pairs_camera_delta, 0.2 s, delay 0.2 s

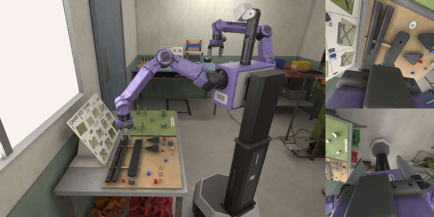R 387 -383 1424, -1 91 41, 88 -19 43, 94. L -212 166 1105, 0 91 42, 99 -5 12, 29. Base. Camera 702, 1 -91 -41

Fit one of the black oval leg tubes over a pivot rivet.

R: position x=+0 y=+0 z=+1 | L: position x=+0 y=+35 z=-3 rotation rx=+0.0 ry=+6.3 rz=+3.3 | base forward=+0 left=+0 turn_left=+0.0
